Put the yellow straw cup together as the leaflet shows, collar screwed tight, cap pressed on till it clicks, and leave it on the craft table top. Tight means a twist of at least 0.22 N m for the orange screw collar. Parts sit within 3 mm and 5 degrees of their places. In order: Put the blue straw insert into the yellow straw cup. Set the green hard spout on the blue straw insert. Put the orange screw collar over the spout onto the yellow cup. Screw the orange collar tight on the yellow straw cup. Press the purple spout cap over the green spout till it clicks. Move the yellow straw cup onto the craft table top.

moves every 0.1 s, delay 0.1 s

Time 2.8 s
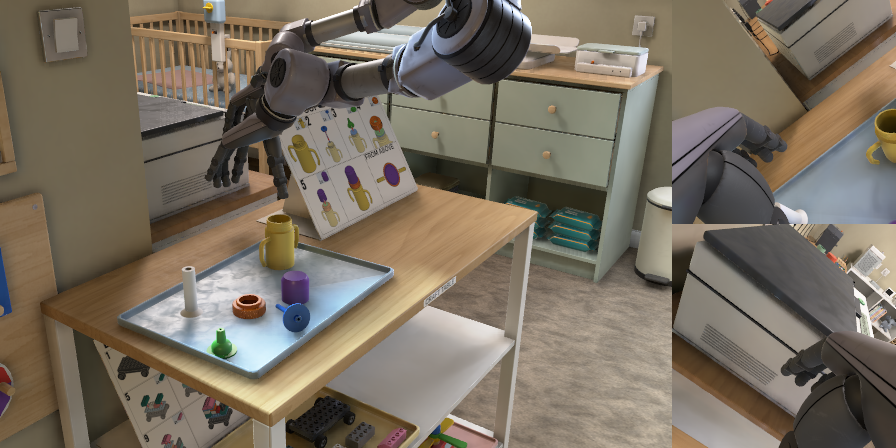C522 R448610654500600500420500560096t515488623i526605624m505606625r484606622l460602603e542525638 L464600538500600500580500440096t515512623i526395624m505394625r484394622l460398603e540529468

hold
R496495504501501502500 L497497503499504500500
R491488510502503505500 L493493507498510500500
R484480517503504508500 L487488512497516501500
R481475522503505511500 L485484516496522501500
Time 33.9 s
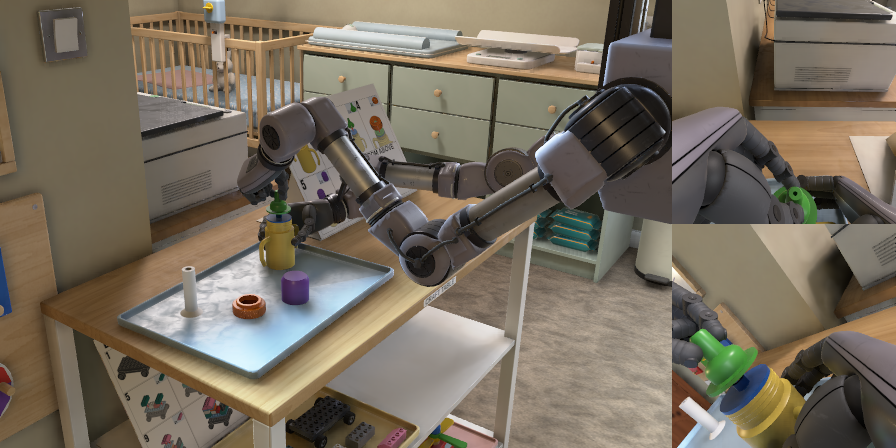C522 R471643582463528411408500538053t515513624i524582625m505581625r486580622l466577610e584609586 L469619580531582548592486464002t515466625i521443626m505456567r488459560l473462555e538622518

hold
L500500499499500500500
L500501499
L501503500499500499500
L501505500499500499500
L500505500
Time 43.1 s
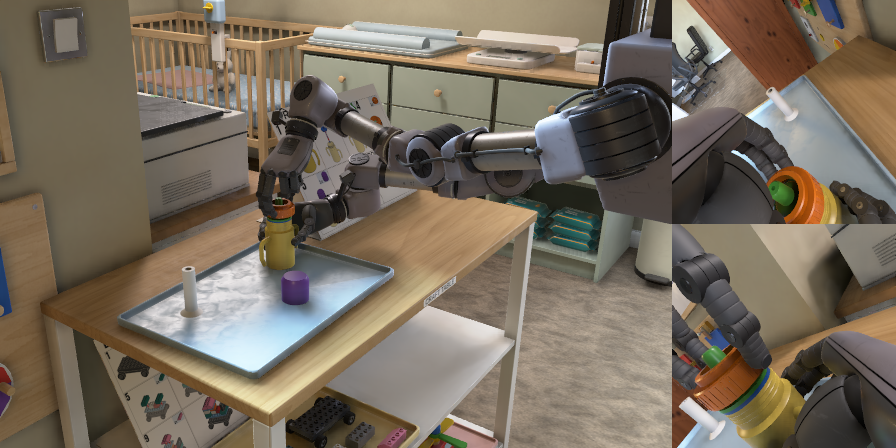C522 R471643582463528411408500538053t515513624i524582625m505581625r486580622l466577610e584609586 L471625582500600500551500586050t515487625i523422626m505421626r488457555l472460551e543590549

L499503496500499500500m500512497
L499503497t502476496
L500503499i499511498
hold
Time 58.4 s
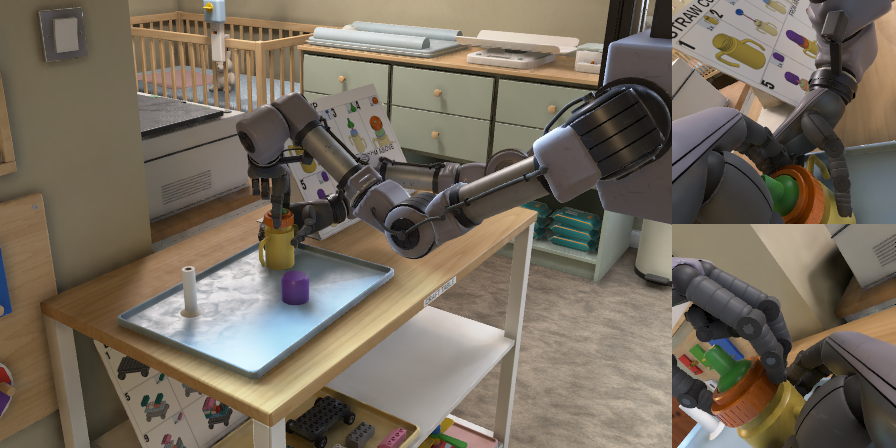C522 R471643582463528411408500538051t515515624i524580625m505581625r486580622l466575610e584610586 L471630581500600499495499400050t514486624i523421625m505422625r488457556l472460551e532612523

L501501500501517499500t503472494i499514498m500514496
L501501500500518499500t502473495i499513498m500513497
L501501500500518500500t501474495m500512497
Ri499481497r499495499 L501501499500517500500
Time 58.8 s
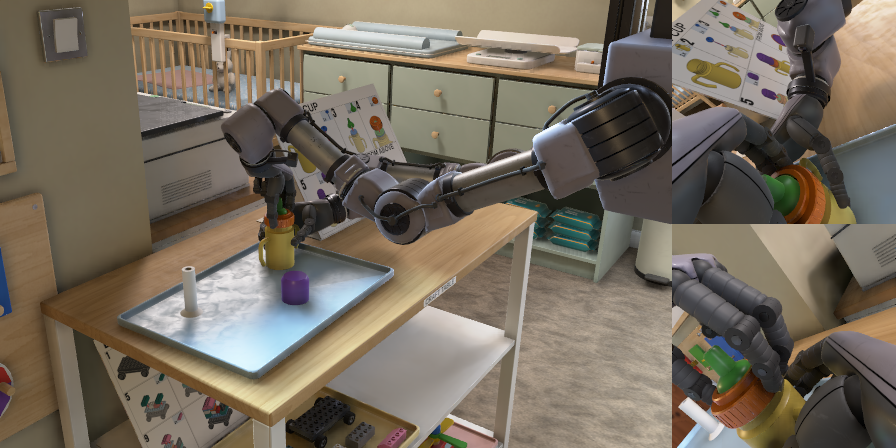C522 R471643582463528411408500539051t515514624i523580625m505580625r486579621l466575610e585610586 L471630581500600500467500406050t517487624i523421625m505422625r488457556l472460551e528606524

L501501499500513500500
L501501499500509499500t499473495
R500500500500500500500 L500500500500497500500
hold
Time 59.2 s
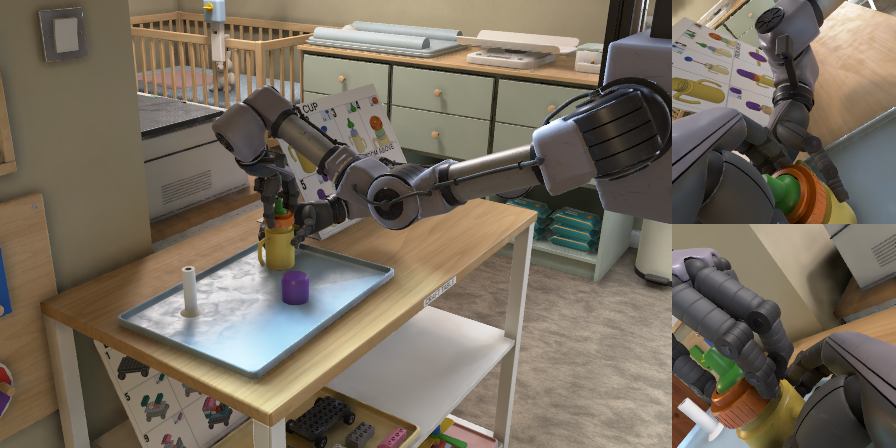C522 R471643582462528412408499539051t516514624i523579625m505579625r486579621l466575610e585610586 L470630581500600500454500411050t518487624i523421625m505422625r488457556l472460551e525600525

Lt497473495
Ri499481497m500486497r499496500 L501500500
hold
Lt499485498i500507499m500507498
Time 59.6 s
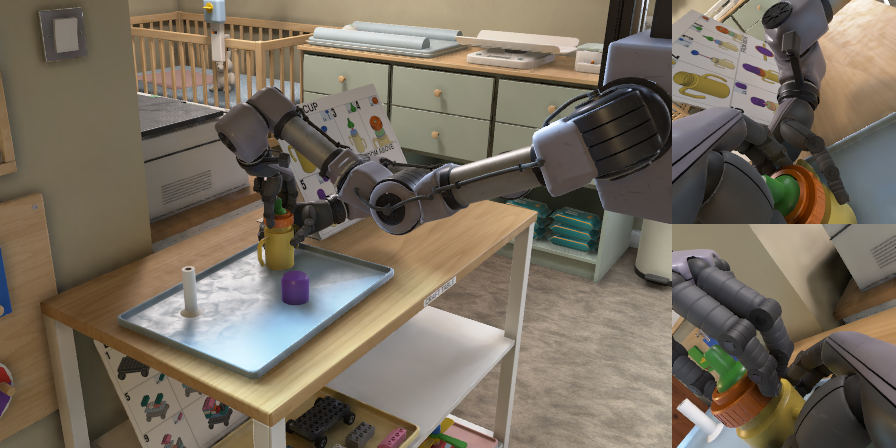C522 R470643582462528412408499540051t516514624i523580625m505580625r486579621l466575610e585610585 L470630581500600500459500409050t516487624i523421625m505422625r488457556l472460551e526602525

Lt500499500i500501500m500501500
Lt501500500i500499500m500499500
Lt500501500
L500500500500500500500i500499500m500499500
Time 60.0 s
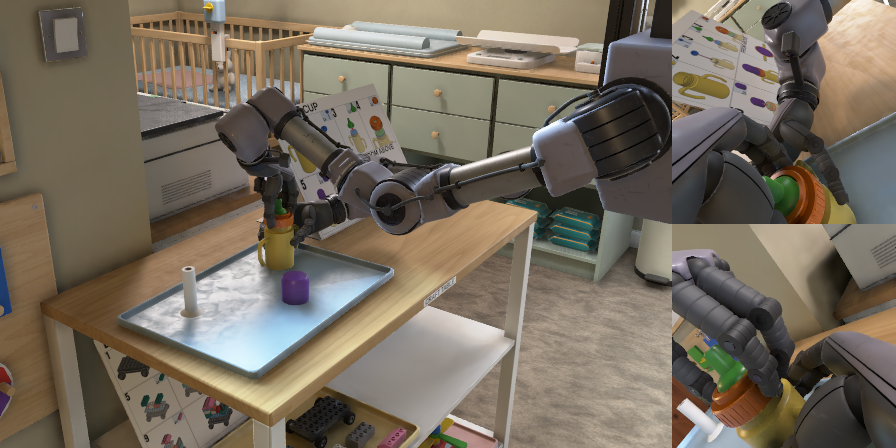C522 R471643582462528412408499540051t516514624i523580625m505580625r486579621l466575610e585610585 L471630581500600500458500409054t517489625i523420625m505420626r488457556l472460551e526602525

Lt500501500i500499500
L500495500t500504500i500496500m500496500
L500484499500498499500t499507500i501492500m500491500r500502504l500501504
L500473498499494498500m500491500r500501505
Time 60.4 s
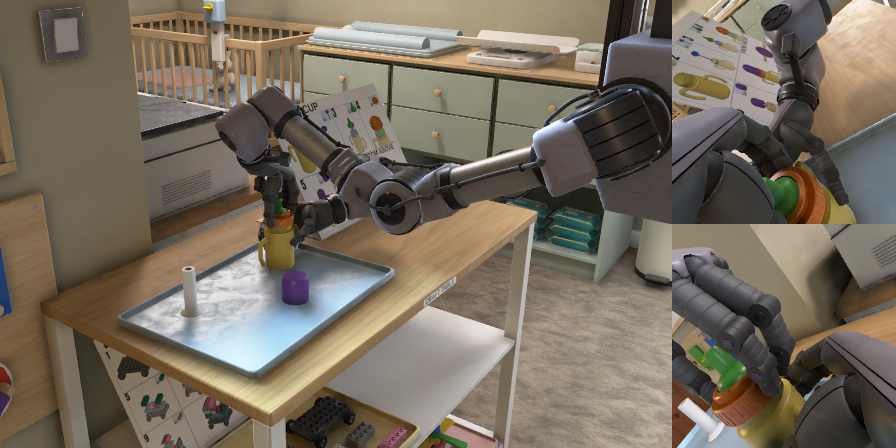C522 R471643582462528412408499539051t516515624i524580626m505580625r486580621l466575610e585610586 L471629581500600500459500409059t517491625i524417625m505417626r488457556l472460551e526602525

L500470495499486496500t499503500m500495500r500500506l500501505
L500470490498478493500t499500500r500501506l500501504
Rt503541487i499480497r499495500 L501472482498471490500l500501504
Ri499480497r499495500 L503478472499465488500r500501503
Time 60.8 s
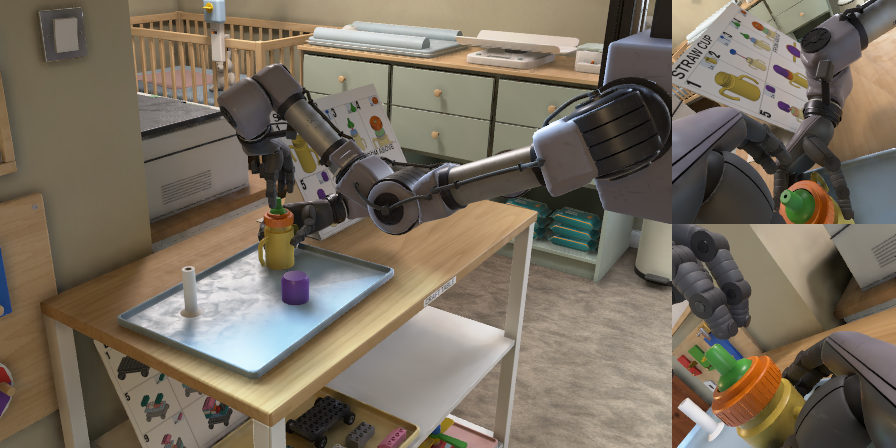C522 R471643582462528412408499539051t516515624i524580626m505580625r486580621l466575610e585610586 L471617578507600499481500402070t516496625i524411625m505411626r489459564l473462557e525602524

Ri499480497r499495500 L505489460501459487500
Ri499480496r499495500 L506504453503456485500
Ri499480496r499495499 L507516451505455485500
Ri499480496r499495499 L507525453507455486500
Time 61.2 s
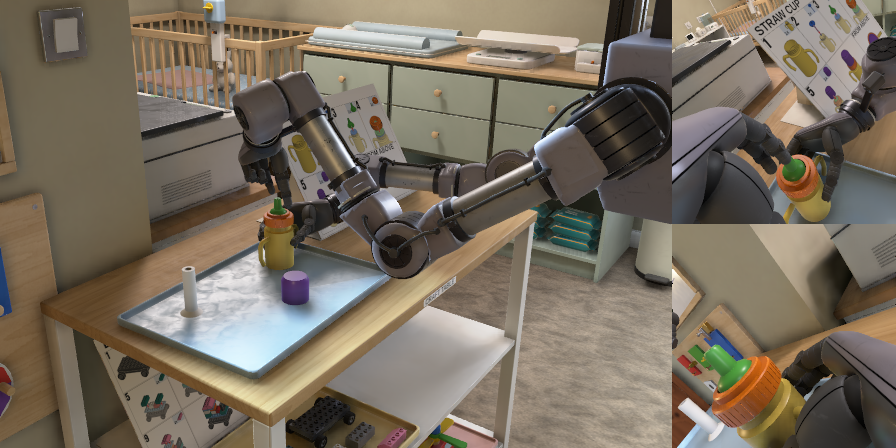C522 R471643582462528412408499539051t515515624i524580626m505580625r486580622l466575610e585610586 L473614562524597510538501408069t515495625i524411625m505411626r489460566l473462559e526615509

Ri499480497r499495499 L508531454509454488500
Ri499480497r499495500 L508532459511457490500
Ri499480497r499495500 L508532462512459492500
Ri499480496r499495500 L508528469511465494500
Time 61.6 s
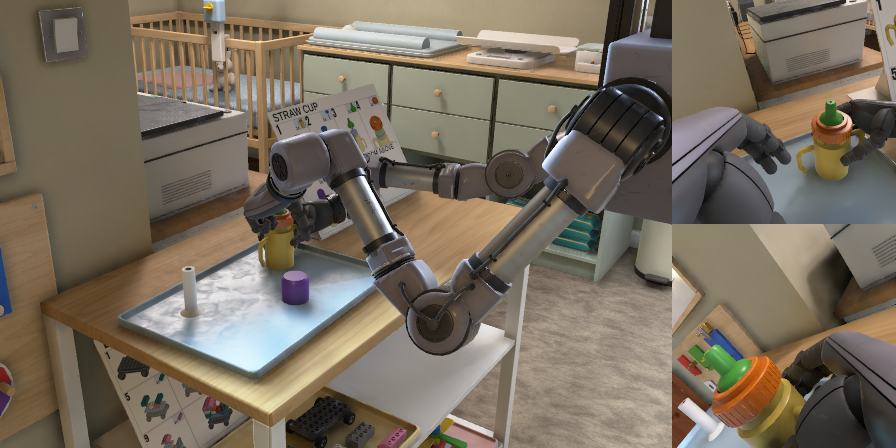C522 R471643582462528412408500539051t515515624i524580626m505581625r486580621l466575610e585610586 L476625545523589539585501448069t515495625i524411625m505411626r489460566l473462559e537631479

Ri499480496r499495500 L507524476509471496500
Ri499480496r499495499 L505519483507478498500
Ri499480497r499495499 L503517487505485499500
Rt505541487i499480497r499495499 L502513492502492499500
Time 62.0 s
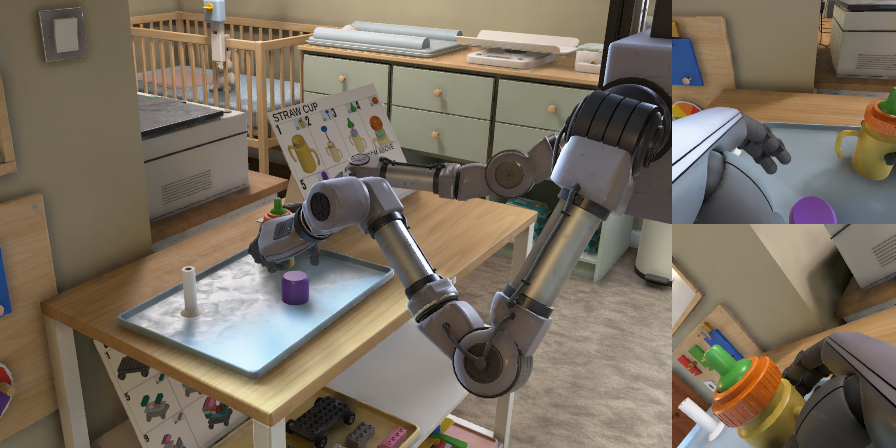C522 R471643582463528412408500539051t515515624i523580626m505580625r486580621l466575610e585610586 L478634537509583556599500484069t515495625i524411625m505411626r489460566l473462559e552638462

Ri499480497r499495500 L501507496501497500500
Ri499480496r499495500 L500502500500499500500
Ri499480496r499495500
Ri499480496r499495500
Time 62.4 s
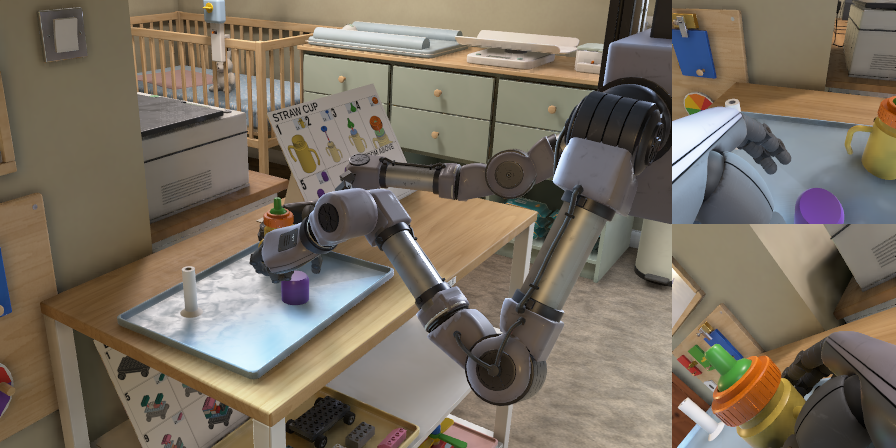C522 R471643582462528412408499539051t515515624i524580626m505580625r486580622l466575610e585610586 L479637535507582557599500488069t515495625i524411625m505411626r489460566l473462559e556639460

Ri499480496r499495500 L500503502
Ri499480497r499495499 L501509506
Ri499480497r499495499 L501515511
Ri499480497r499495499 L501519514
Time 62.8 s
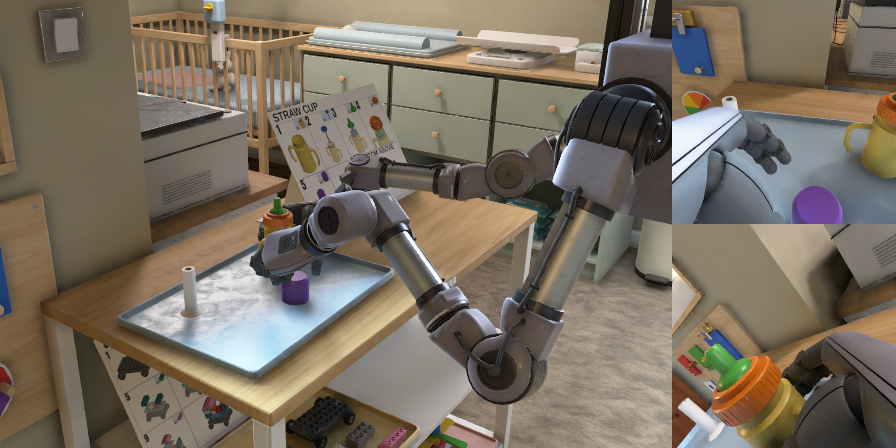C522 R471643582462528412408499539051t516515624i524580626m505580625r486580622l466575610e585610586 L479639537507582557599500488069t515495625i524411625m505411626r489460566l473462559e557640462

Ri499480496r499495500 L501519513
Ri499480496r499495500 L501517511
Ri499480496r499495500 L501515509
Rt503541487i499480497r499495499 L501511508
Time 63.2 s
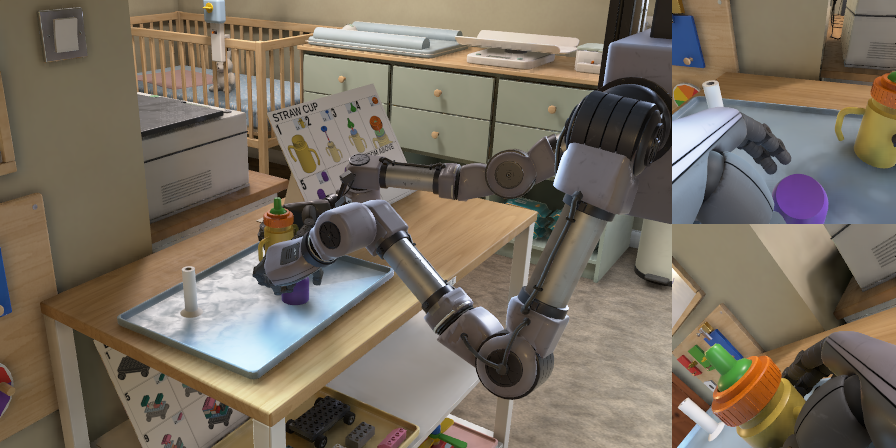C522 R471643582462528412408499539051t516515624i524580625m505580625r486580622l466575610e585610586 L479646542507582557599500488069t515495625i524411625m505411626r489460566l473462559e562644471

Ri499480497r499495499 L501507505
Ri499480497r499495499 L501503502
Ri499480497r499495500
Ri499480497r499495500
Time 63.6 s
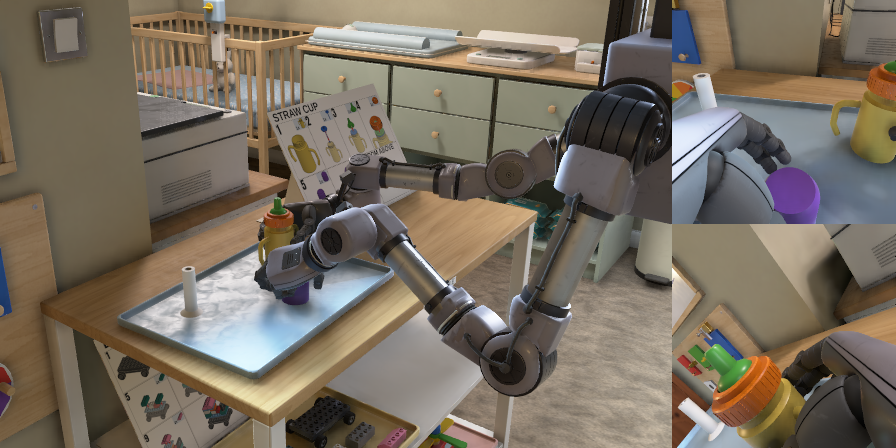C522 R471643582462528412408499539051t515515624i524580626m505580625r486580621l466575610e585610586 L479649544507582557599500488069t515495625i524411625m505411626r489460566l473462559e564645475

Ri499480496r499495500
Ri499480496r499495500
Ri499480497r499495499
Ri499480497r499495499
Ri499480497r499495499 L500500499
Ri499480496r499495500
Ri499480496r499495500
Ri499480496r499495500
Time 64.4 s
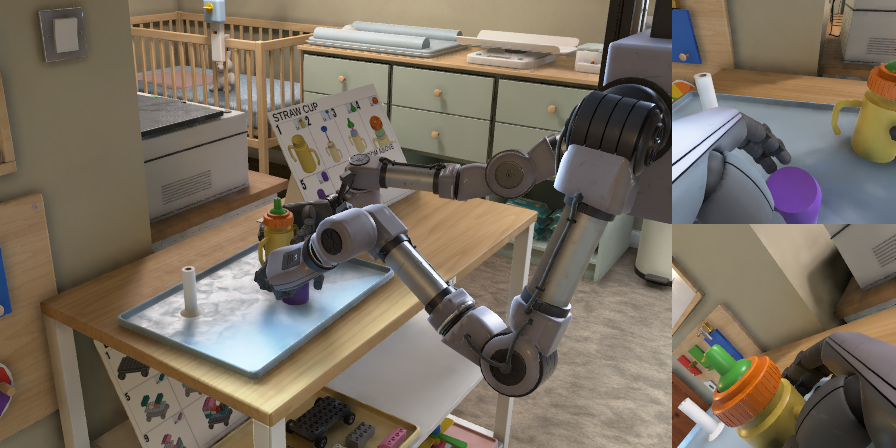C522 R471643582462528412408499539051t515515624i524580626m505580625r486580622l466575610e585610586 L479649543507582557599500488069t515495625i524411625m505411626r489460566l473462559e564645474

Rt504541487i499480497r499495500 Li500502500m500501500
Ri499480497r499495500 L500500501t500496500i500505500m500505500
Ri499480497r499495499 L500500502t500492500i499508500m500508500
Ri499480497r499495499 Lt500490500i499510500m500510500
Ri499480497r499495499 L500500501500499500500t500489500i499510500m500511500
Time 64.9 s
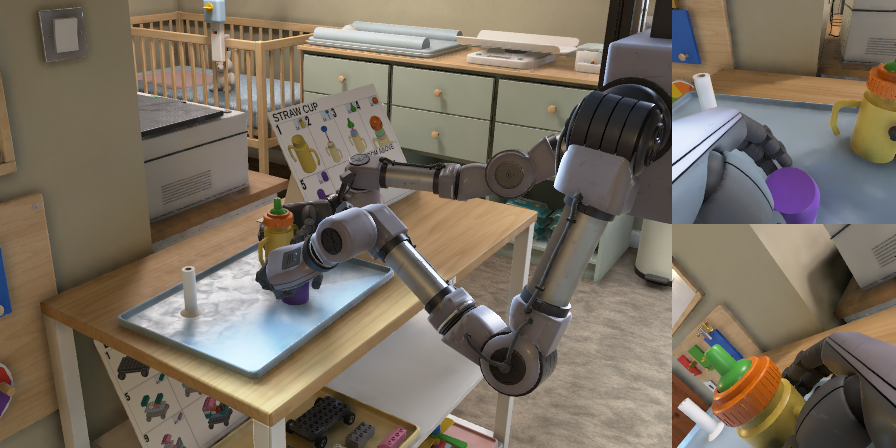C522 R471643582462528412408499539051t515515624i524580626m505580625r486580622l466575610e585610586 L479649544507582557599500488058t515490625i524418625m505417626r489460566l473462559e564645475

Ri499480496r499495500 Lt500490500i499511500m500511500
Ri499480496r499495500 L500500500500500500500t500502500i500504500
Ri499480496r499495500 Lt501488498i500505499m500505498r500500499l500500499
Ri499480497r499495500 Lt502471493i499510497m500510495r500500497l500500497
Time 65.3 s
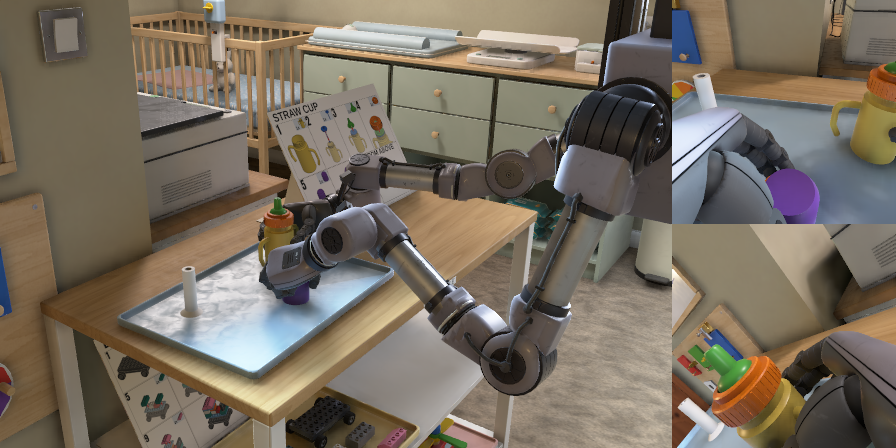C522 R471643582462528412408499539051t515515624i524580626m505580625r486580622l466575610e585610586 L479649544506582557599500489047t515487625i523426626m505426626r489460566l473462559e565645476

Ri499480497r499495499 Lt503458487i499516496m500516494
Ri499480497r499495499 L500499500t503462488i499518496m500517494r500500497l500500498
Rt505541487i499480497r499495499 L500490501t504461487i498521495m500521493r500500497l500500498
Ri499480497r499495500 L499478504t505463488i498522495m500522493l500500498
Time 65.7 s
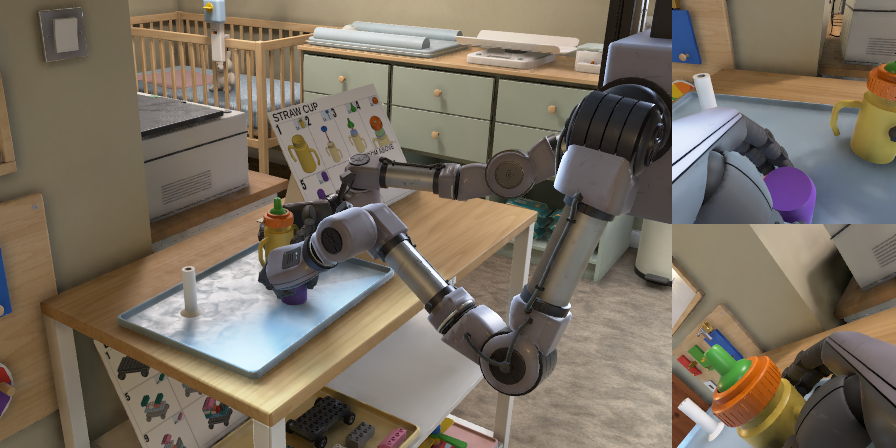C522 R471643582462528412408499539051t515515624i524580626m505581625r486580621l466575610e585610586 L479648544507582557599500489041t514481624i523426625m505425625r489460562l473462556e565645475

Ri499480496m500485496r499495500 L497466510r500500497l500500498
Ri499480496r499495500 L495458517
Ri499480496r499495500 L493454524t506461487i498519495m500519493r500499497l500499498
Ri499480497r499495500 L492454529
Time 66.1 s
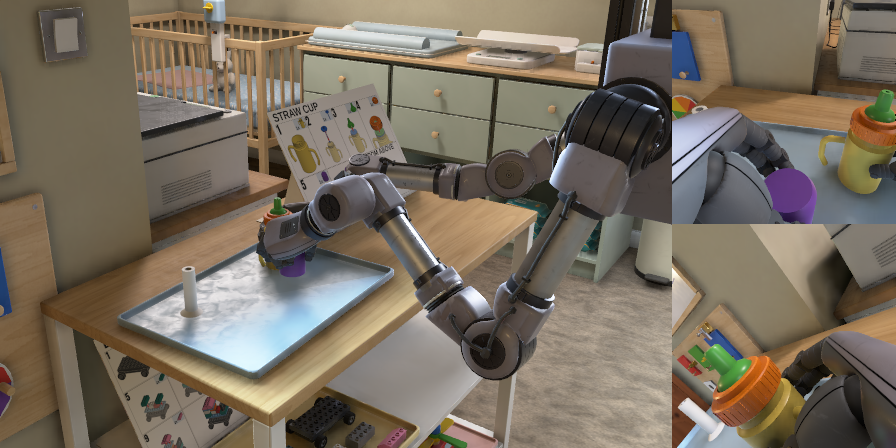C522 R471643582462528412408499539051t515515624i524580626m505580625r486580622l466575610e585610586 L478634549506582557599500489040t514482624i523427625m505426625r489460559l473462554e559643483

Ri499480497r499495499 L491456534
Ri499480497r499495499 L490459537r500499499l500499498
Ri499480496r499495499 L488464541
Ri499480496r499495500 L488471544
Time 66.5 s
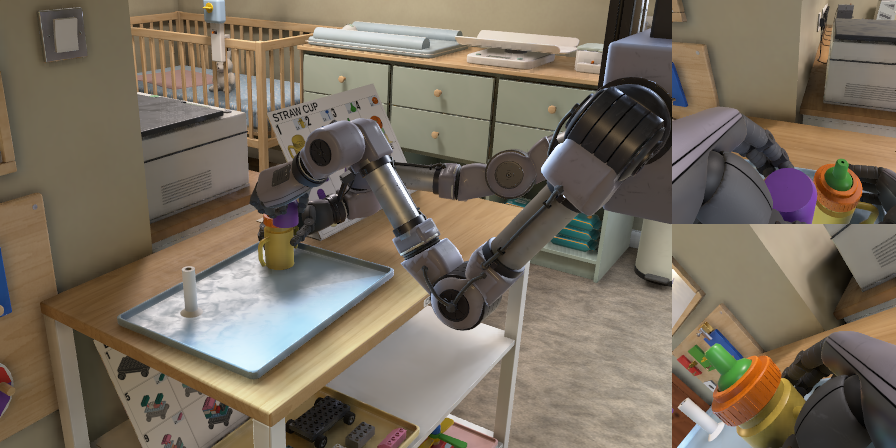C522 R471643582462528412408499539051t516515624i524581626m505580625r486580621l466575610e585610586 L474616563507582557599500489040t515482624i523427625m505426625r488458557l472461552e550636506

Ri499480496r499496500 L489488542
Ri499480497r499495500 L491505535500499500500
Rt504541486i499480497r499495500 L495518521
Ri499480497r499495500 L498520509
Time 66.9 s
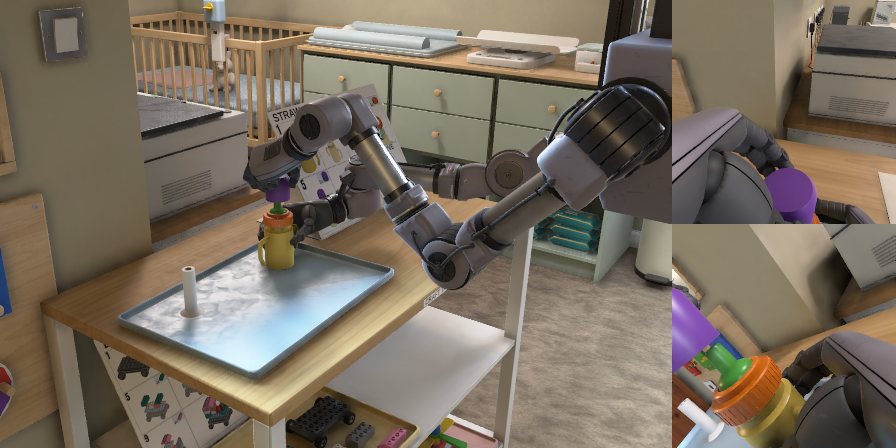C522 R471643582462528412408499539051t516515624i524580626m505580625r486580622l466575610e585610586 L470613579507582557599499489040t515482624i523427625m505426625r488458556l472460551e548626523

Ri499480497r499495499 L499515502
Rt503540487i499479497r499495499
Ri499479497r499495499
Ri499479496r499495500
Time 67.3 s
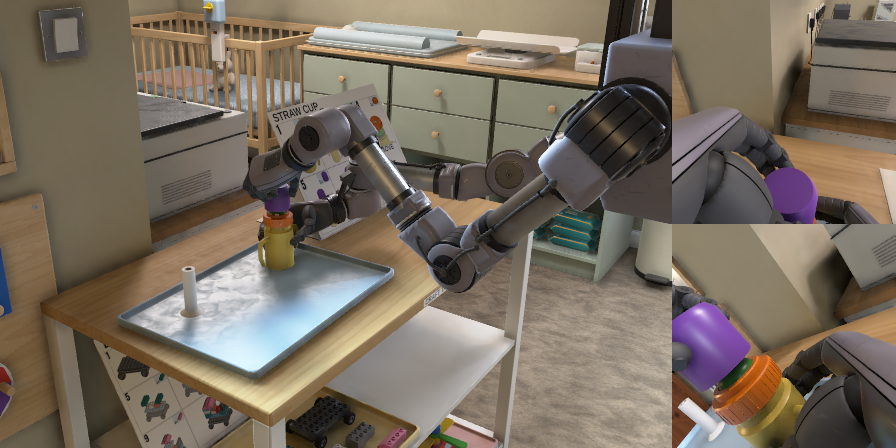C522 R471643582462528412408499539051t516515624i524581626m505581625r486580622l466575610e585610586 L469618580507582557599499489042t515483624i523426626m505426625r488458556l472460551e551627524

Ri499479496r499495500
Ri499479496r499495500 L501502501
Ri499479497r499495499 L501503501500500501500
Ri499479497r499495499 L501505501
Ri499479497r499495499 L500506500
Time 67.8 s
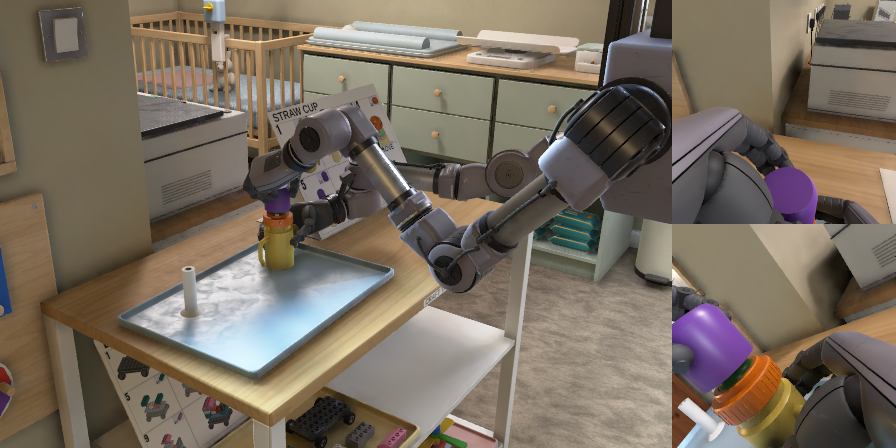C522 R471643582462528412408499539051t516515624i524581626m505581625r486580622l466575610e585610586 L470618581506582557599500489043t515483624i523426626m505425625r488458556l472460551e551628524

Ri499479496r499495500 L500507500
Ri499479496r499495500 L500508500
Ri499479496r499495500 L500508500
Ri499479497r499495500 L500508500
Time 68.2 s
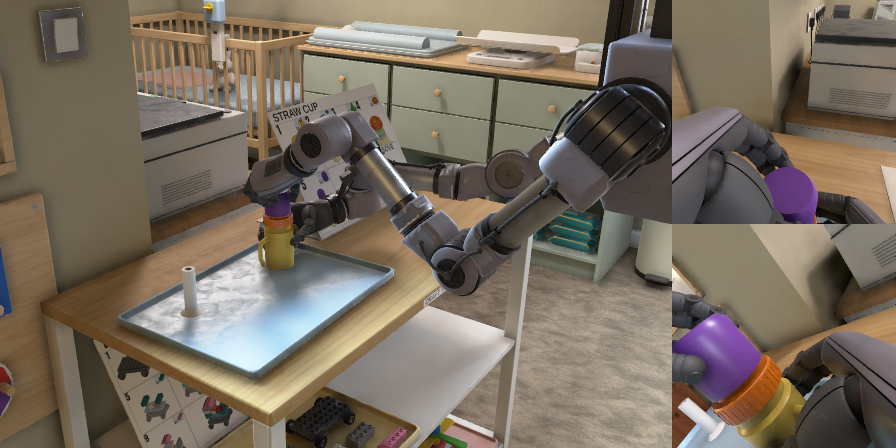C522 R471643582462528412408499539051t516515624i524581626m505581625r486580622l466575610e585610586 L470621581506582557599500489043t515483624i523426626m505425625r488458556l472460551e552629523

Ri499479497r499495499 L500509500
Ri499479497r499495499 L501512500
Ri499479496m500484496r499495499
Ri499479496r499495500
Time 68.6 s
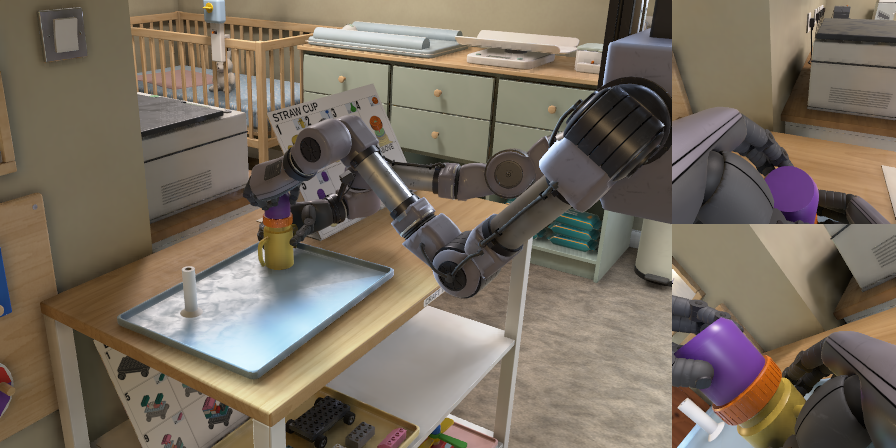C522 R470643582462528412408499539051t515515624i524581626m505581625r486580622l466575610e585610586 L469622581505582558599501489043t517483625i523426626m505426625r488458556l472460551e553630522

Ri499479496r499495500 L502507500
Ri499479496r499495500 L502503500
Ri499479496r499495499 L501499500
Ri499479497r499495499 L501496500500500499500
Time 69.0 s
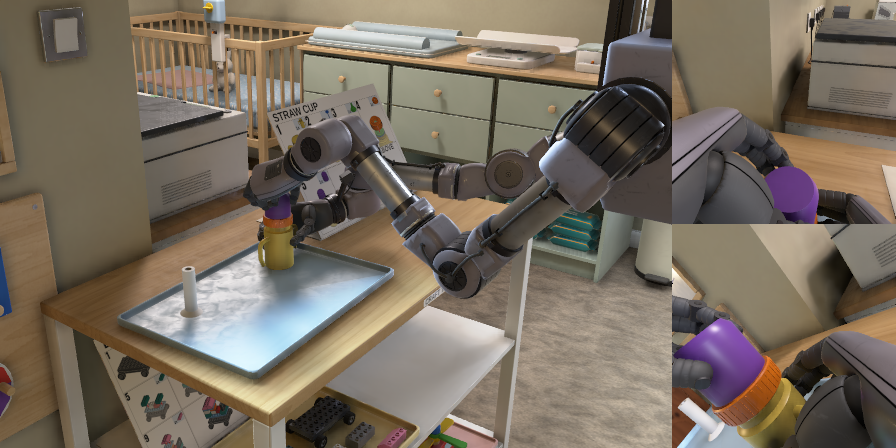C522 R471643582463528412408499539051t515515624i524581626m505581625r486580622l466575610e584610586 L470622581505582557599501489043t517483625i523426626m505426625r488458556l472460551e553630522

Ri499479497r499495500 L500496500
Ri499479497r499495500 L500496500
Ri499479496r499495500
Ri499479496r499495500
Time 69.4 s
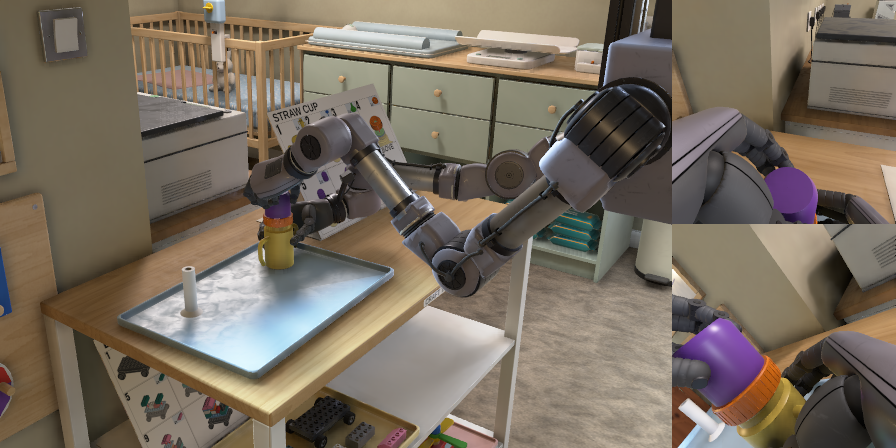C522 R471642582462528412408499539051t515515624i524581626m505581625r486580622l466575610e585610586 L470621581506582557599500489043t516483624i523426626m505425625r488458556l472460551e552629523

Ri499479496r499495500
Ri499479496r499495499
Ri499479497r499495499 L500500500
Ri499479497r499495499
Ri499479497r498495500
Ri499479496r498495500
Ri499479496r498495500 Lt505464489i498519495m500519493r500499499l500499500
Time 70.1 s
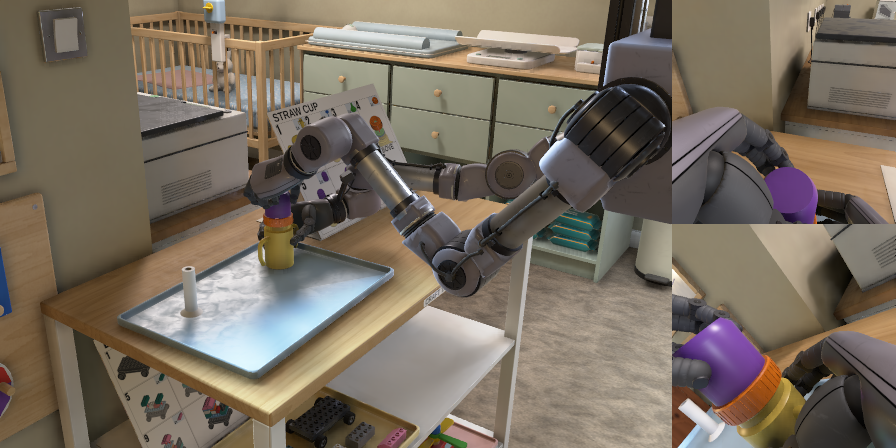C522 R471643582462528412408499539051t515515624i524581626m505581625r486580622l466575610e585610586 L470621581506582557599500489043t516483624i523426626m505425625r488457556l472460551e553629523

Ri499479496r498495500 Lt502483497i499509498m500509498
Ri499479496r498495500 L500498500t499500500i500499500m500500501r500501500l500501500
Ri500479496r498495500 Lt499500500m500499500r500501501l500501500
Ri500479497r498495499 L500497500t500500499
Ri500479497r498495499 L500492495t501500500i500499500m500500499
Ri500479497r498495499 L499483488t501501500i500498500m500499500
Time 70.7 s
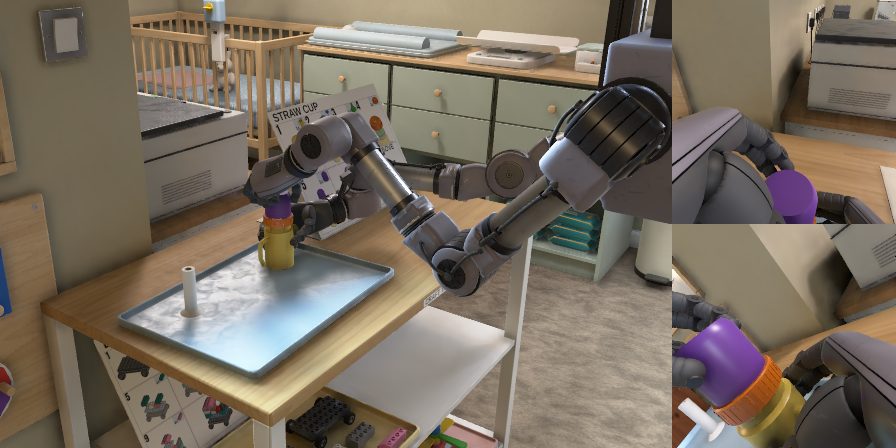C522 R471643582462528412408499539051t515515624i524581626m505581625r486580622l466575610e585610586 L470620581506582557599500489048t515486624i523424626m505423626r488458556l472461551e552629523

Ri500479496r498495500 L496474477t500505500i500495500m500495500r500500501l500500501
R500500500i499479496r498495500 L494468469t500506500i501493500m500492500r500501505l500501504
R502498503i499479496r498495500 L491467460t499507500i501491500m500490500r500501505l501502505
R506494508i500479497r498495500 L490470454t500507500i501491500m500490500r500501506l500502505
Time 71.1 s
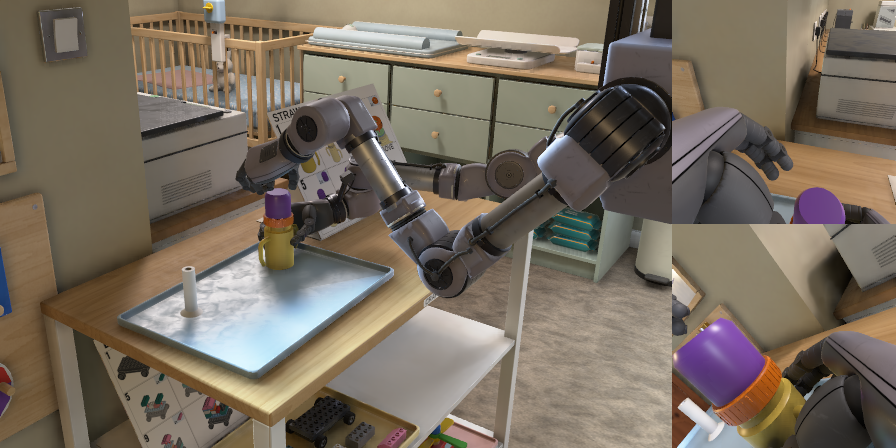C522 R471643582462528412408499539051t515515624i524581626m505581625r486580622l466575610e585610586 L468609571506582558599501489059t516491624i524417626m505417626r488459560l473461553e546627519

R511490512i500479497r498495500 L489475452t500508500i501490500m500489500r500501505l500501504
R516489514i500479496r498495499 L490481455t500507500l500500503
R523490516i500479496r498495499 L492487462m500497500
R530491519i500479496r498495499 L494491470r500500501
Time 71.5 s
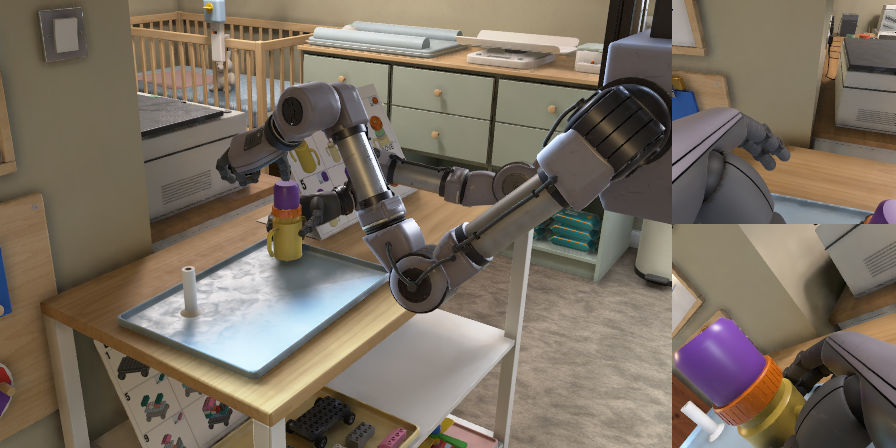C522 R476639587462528412408500539051t515515624i524581626m505581625r486580622l466575610e588616584 L464600552506582557599500489080t515500624i525406626m505405626r489460565l473463558e533625500

R536494519i500479497r498495500 L497496483l500500501
R540496519i500479497r498495500 L499499494
R543499518i500479497r498495500
R545501518i500479496r498495499 L500500500
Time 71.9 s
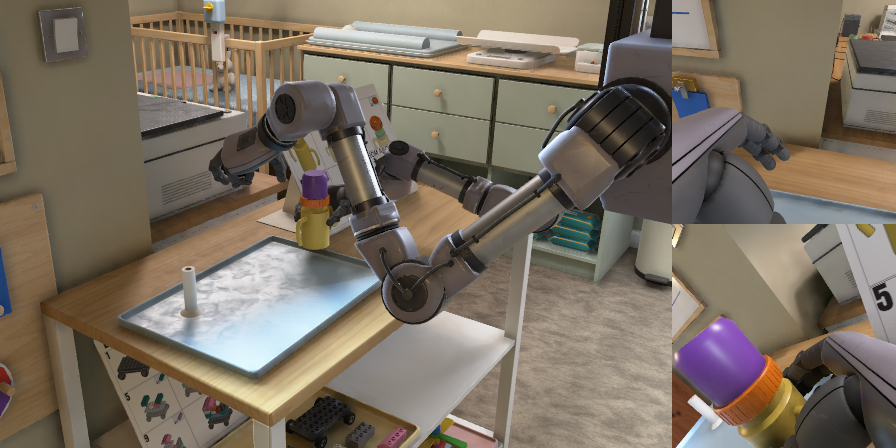C522 R491637594462528412408500540051t515515624i524581626m505581625r486580622l466575610e598627582 L462598546506582557599500489081t515501624i525406626m505405626r489460566l473463560e528623488

R544503515i500479496r498495499
R542505513i500479496r498495500
R536507511500499501500i500479497r498495500
R533508510i500479497r498495500
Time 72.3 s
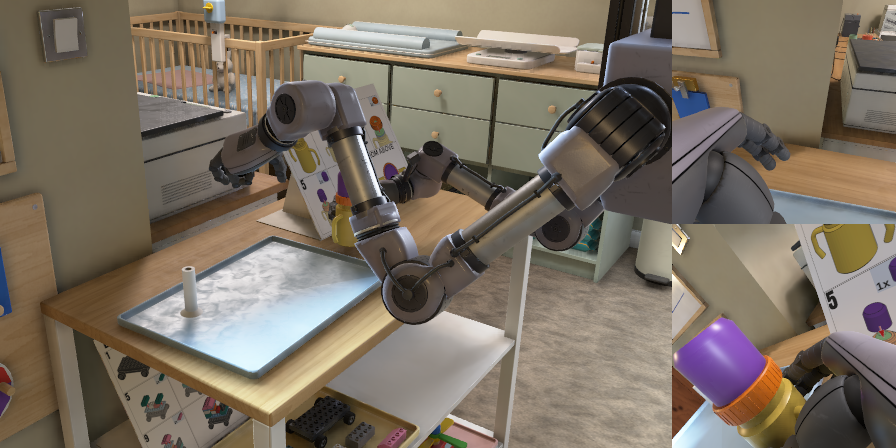C522 R509638600462529412408500539051t515515624i524581626m505581625r486580622l466575610e611636583 L462598546506582557599500489081t515501624i525406626m505405626r489460566l473463560e528623488

R526509508i500479497r498495499
R521510506i500479496r498495499
R513509504i500479496r498495499
R507508502i500479496r498495500
